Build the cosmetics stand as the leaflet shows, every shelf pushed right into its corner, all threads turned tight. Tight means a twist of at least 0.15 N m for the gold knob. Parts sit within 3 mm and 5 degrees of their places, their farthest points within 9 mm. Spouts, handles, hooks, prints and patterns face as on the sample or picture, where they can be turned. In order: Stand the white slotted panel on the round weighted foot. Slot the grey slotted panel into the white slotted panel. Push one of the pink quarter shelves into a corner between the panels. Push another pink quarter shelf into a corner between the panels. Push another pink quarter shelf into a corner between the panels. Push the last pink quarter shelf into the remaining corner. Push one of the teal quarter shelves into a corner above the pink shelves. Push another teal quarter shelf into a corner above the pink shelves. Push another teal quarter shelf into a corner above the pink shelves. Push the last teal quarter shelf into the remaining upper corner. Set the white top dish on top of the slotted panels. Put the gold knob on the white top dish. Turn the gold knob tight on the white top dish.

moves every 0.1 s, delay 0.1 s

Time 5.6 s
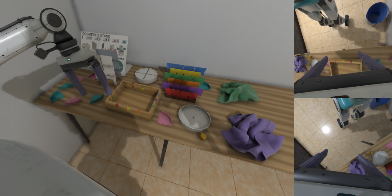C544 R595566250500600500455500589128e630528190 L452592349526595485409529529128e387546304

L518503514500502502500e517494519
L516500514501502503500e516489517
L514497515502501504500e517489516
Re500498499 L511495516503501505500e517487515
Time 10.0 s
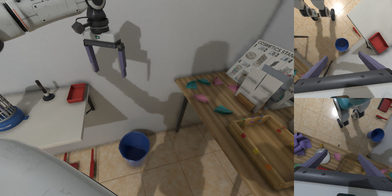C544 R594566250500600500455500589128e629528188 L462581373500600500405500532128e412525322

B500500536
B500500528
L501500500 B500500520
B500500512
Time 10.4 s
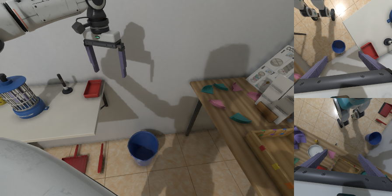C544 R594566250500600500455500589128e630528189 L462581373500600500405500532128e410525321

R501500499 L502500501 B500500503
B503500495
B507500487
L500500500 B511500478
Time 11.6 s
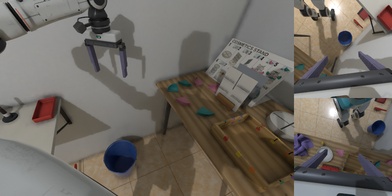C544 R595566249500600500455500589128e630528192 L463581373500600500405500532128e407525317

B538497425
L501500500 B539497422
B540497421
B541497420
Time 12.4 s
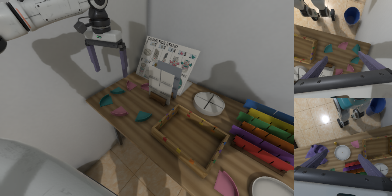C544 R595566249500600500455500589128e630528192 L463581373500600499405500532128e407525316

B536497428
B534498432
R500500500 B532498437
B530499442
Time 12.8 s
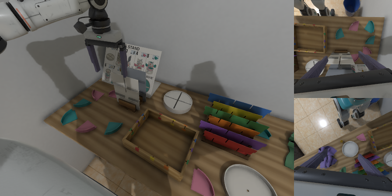C544 R594566249500600500455500589128e629528191 L463581373500600499405500532128e407525317

B526499448
L499500499 B523499455
B519499462
B515500469
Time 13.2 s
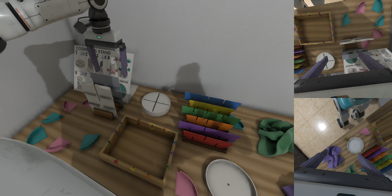C544 R594566249500600500455500589128e630528191 L463581373500600499405500532128e409525319

L499500500 B511500477
R499500500 B508500485
R499500501 L498500500
hold
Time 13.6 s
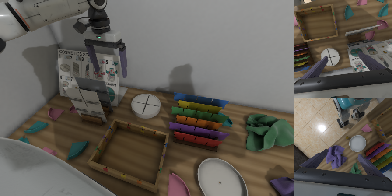C544 R594566250500600500455500589128e630528190 L463581373500600500405500532128e410525320

hold
hold
R501500500 L501500500
hold
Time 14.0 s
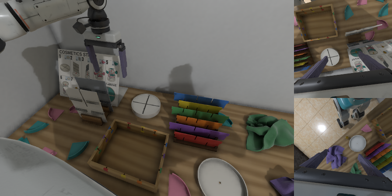C544 R594566250500600500455500589128e630528190 L463581373500600500405500532128e410525321

hold
L497500499500503500492
L494501497500508500468
L488503495500514500500
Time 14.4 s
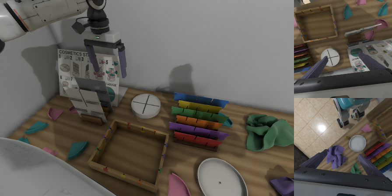C544 R594566250500600500455500589128e630528190 L462581373500600500407500536126e410525320

L482504493500521500460
L478504491500527500467
L475504490500530500460
L473505489500531500467
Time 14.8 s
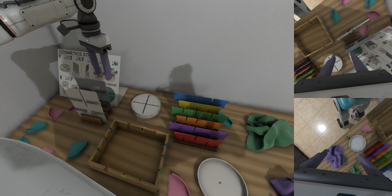C544 R594566250500600500455500589128e630528190 L454583369500600500424500565053e403527317

L473506489500532500500
L474505489500533500500
L474505489500532500500
L474505489500532500500
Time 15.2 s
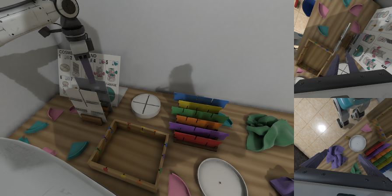C544 R594566250500600500455500589128e630528190 L442585364500600501464500593030e394532310

L474505490500532500500
L477505491500528500500
L481504492499524501500
L487502494499517501500
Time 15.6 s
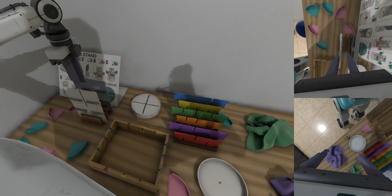C544 R595566250500600500455500589128e630528190 L431587360501600500509500600030e386536302

L492501497500510500500
L496501499
L499501500500501500500
hold
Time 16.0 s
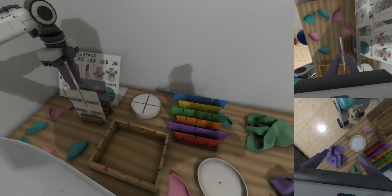C544 R595566250500600500455500589128e630528190 L428588359500600500522500598030e384537300

hold
hold
L501503499
L502507498500501500500
L502513498
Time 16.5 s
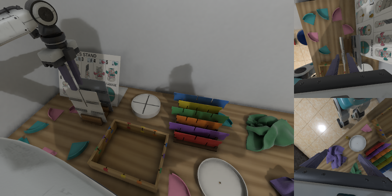C544 R594566250500600500455500589128e630528190 L428589359500600500522500597030e384537300

L501518499500501500500
L500519500
L499518500
L499517500
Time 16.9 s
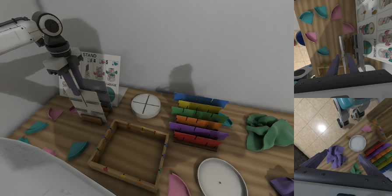C544 R594566250500600500455500589128e630528190 L428597358500600500524500597030e384538299

L500516500
L501514500
L500511500
L500506500
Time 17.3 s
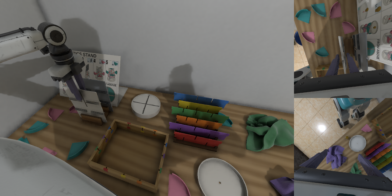C544 R594566250500600500455500589128e630528190 L428603358500600500524500597030e383539298

hold
hold
L500500500500500500470
hold
hold
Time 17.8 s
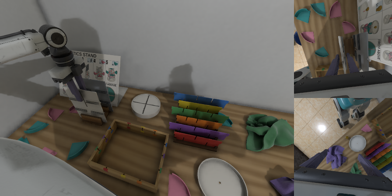C544 R594566250500600500455500589128e630528190 L428604358500600500524500597030e383539298

hold
hold
hold
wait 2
L500493500
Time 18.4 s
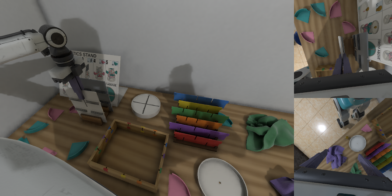C544 R594566250500600500455500589128e630528190 L428604358500600500524500597004e383539298

L500484500
L500474500
L500468500
L501472500
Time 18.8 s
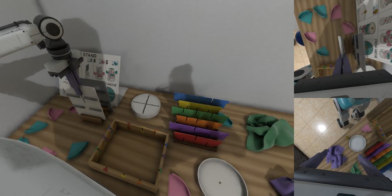C544 R595566250500600500455500589128e630528190 L428596358500600500524500597004e383539299

L500481500
L500491500
L500497500
hold
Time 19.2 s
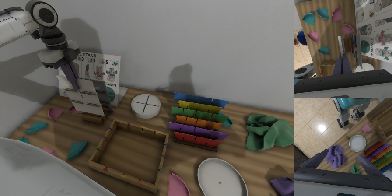C544 R594566250500600500455500589128e630528190 L428589358500600500524500597004e384537299

hold
L506498500
L513496499
L525493499
L536490498
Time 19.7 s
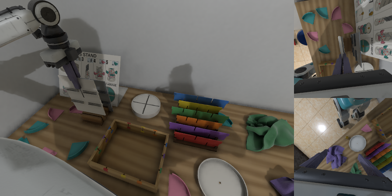C544 R595566250500600500455500589128e630528190 L431588358500600500524500597004e385537301

L546490498
L552491499
L555495499
L555498500500501499500e532489525
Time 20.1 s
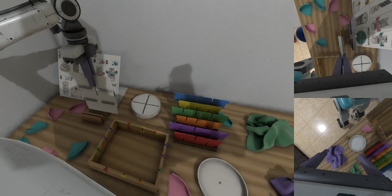C544 R595566250500600500455500589128e630528190 L450584357500600500524500597004e394534311

L554502504e535490524
L553505508e538494523
L551508515e542497522
L548508525e546497520
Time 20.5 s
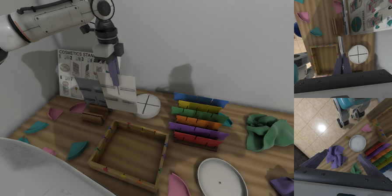C544 R594566250500600500455500589128e630528190 L474585359500600499524501597004e410530322

L542510533e548500517
L536511538e548502513
L530510536e545504509
L525508532e541503505
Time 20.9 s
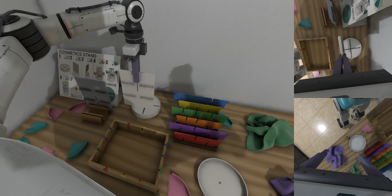C544 R594566250500600500455500589128e630528190 L494590372500600499524501597004e432530329

L517505524
L509503515
L503501507
hold
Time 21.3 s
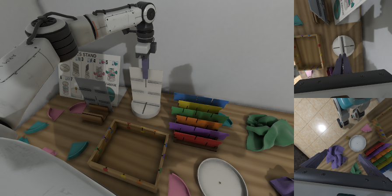C544 R594566250500600500455500589128e630528190 L502593382500600500524500597004e448531331

hold
hold
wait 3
L500500500
L500502500
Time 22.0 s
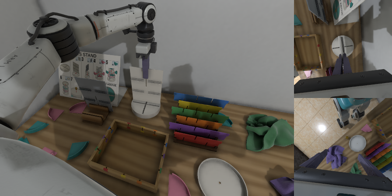C544 R594566250500600500455500589128e630528190 L502593383501600500524500597004e448531331

L500504500
L499504499
L499504499500501500500
L499503499
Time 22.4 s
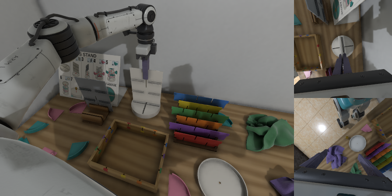C544 R594566250500600500455500589128e630528190 L502594382500600500524500597004e447532331

L500503499
L500503500
L500504500
L500505500
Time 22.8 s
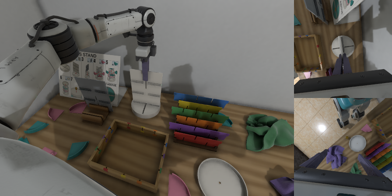C544 R594566250500600500455500589128e630528190 L502596382500600500525500597004e447533331

L500505500
L500505500
L500505500
L500505500
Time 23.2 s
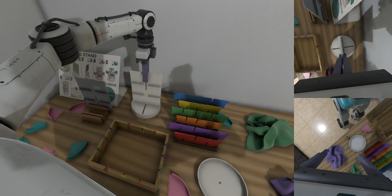C544 R594566250500600500455500589128e630528190 L502598382500600500525500597004e447534331

L500507500
L500509500
L500510499
L500510499
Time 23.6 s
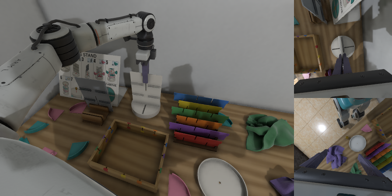C544 R594566250500600500455500589128e630528190 L502600383500600500525500597004e447535332

L500509500
L500510500
L500510500
L500500501
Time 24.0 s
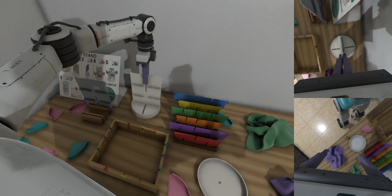C544 R594566250500600500455500589128e630528191 L502601383500600500525500597004e447536332

hold
L500500500
hold
hold
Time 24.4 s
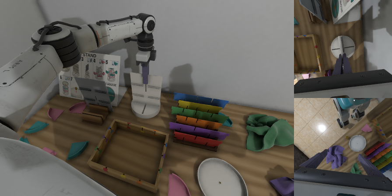C544 R594566250500600500455500589128e630528190 L502601382500600500525500597004e447535331

hold
L500501500500500500526
L500501499
hold
hold
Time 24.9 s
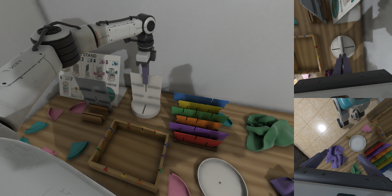C544 R594566250500600500455500589128e630528190 L502601382500600500525500597004e446536331

hold
hold
hold
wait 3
L500496500
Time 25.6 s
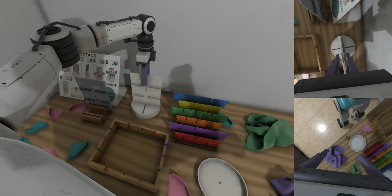C544 R594566250500600500455500589128e630528190 L502602382500600500525500597030e446536331

L500491500
L500484500
L500478500
L500474500
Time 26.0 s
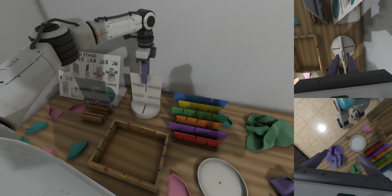C544 R594566250500600500455500589128e630528190 L502596382500600500525500597030e446534331

L500473500
L500473500
L500475500
L500481500
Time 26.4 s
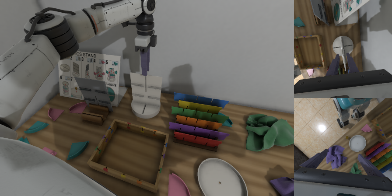C544 R594566250500600500455500589128e630528190 L502584382500600500525500597030e448529331

L500488500
hold
L500499500
hold
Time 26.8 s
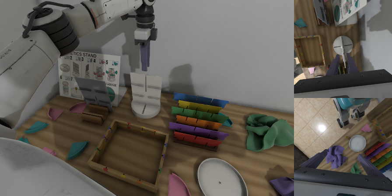C544 R594566250500600500455500589128e630528190 L502580382500600500525500597030e449527330

hold
B499500497
B496500487
B493500473
L501499499 B489500459
R501500498 B486501448
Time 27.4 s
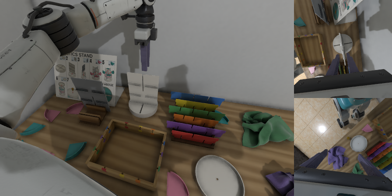C544 R595566250500600500455500589128e630528190 L502580382500600500525500597030e449526330

L501500499 B483501439
L501500500500501499500 B481501433
B480501429
L500500500500500500500 B481502428
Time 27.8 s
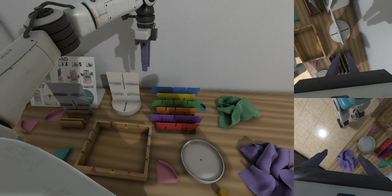C544 R595566249500600500455500589128e630528190 L502580382501600500526500597030e449527330

L500500500 B481502430
B482501435
B484500442
L499500500 B487501452
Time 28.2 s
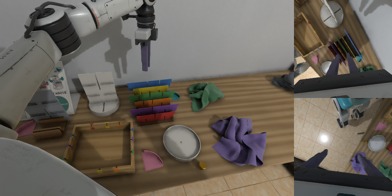C544 R595566250500600500455500589128e630528190 L503580382501600499526500597030e450527330

B491501464
B495500478
L499501501 B498500491
R500501502 L499500501
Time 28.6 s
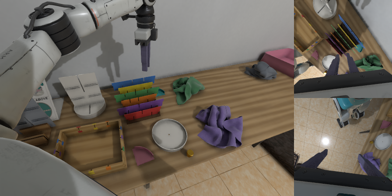C544 R595566250500600500455500589128e630528190 L502580382501600500526500597030e450527330

hold
L499500500
hold
hold
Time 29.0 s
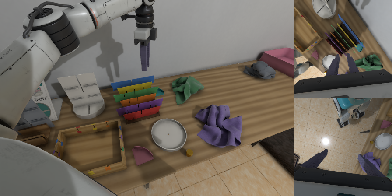C544 R594566250500600500455500589128e630528190 L502580382501600500526500597030e449527330

hold
hold
L495500498
L488500496500499500500
L477501494500497500500
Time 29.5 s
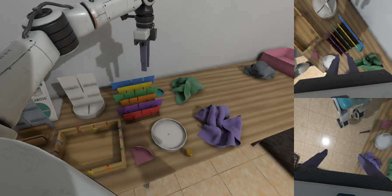C544 R594566250500600500455500589128e630528190 L501580382501600500526500597030e448527330

L467501491500496500500
L457501488500495500500
L451501486499495500500
L449502485499495500500
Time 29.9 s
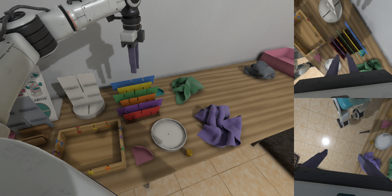C544 R594566250500600500455500589128e630528190 L487580378501600501520499598030e431528329

L449503485499494500500e454503483
L449502485499494500500
L449501485499494500500
L449502485499494501500
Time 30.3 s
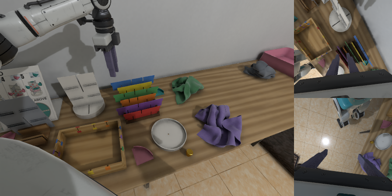C544 R594566250500600500455500589128e630528190 L464581372501600500512500599030e410530321

L449502485500495501500
L449501485500495500500
L449501485499494500500
L449502486499494500500
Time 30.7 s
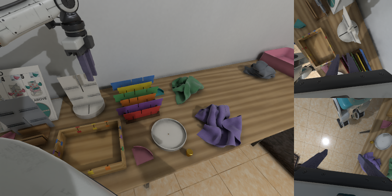C544 R594566250500600500455500589128e630528190 L441582365501600501503499600030e393534310

L449502486499494501500
L449502485500494501500
L449502485500495501500
L449502485499495500500
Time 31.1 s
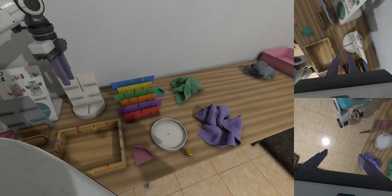C544 R594566250500600500455500589128e630528190 L419583359501600500493500600030e382538297

L449502486499494500500
L449502486500494501500
L449502485500494501500
L449502485500494501500e493508479
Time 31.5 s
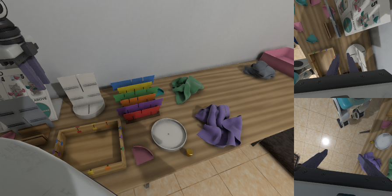C544 R594566250500600500455500589128e630528190 L396584352501600500485500599030e375541284

L449502485500494501500e494507482
L449502486500495500500e494498482
L450502486500495500500e494490483
Re500500499 L456502487500495501500e496487485
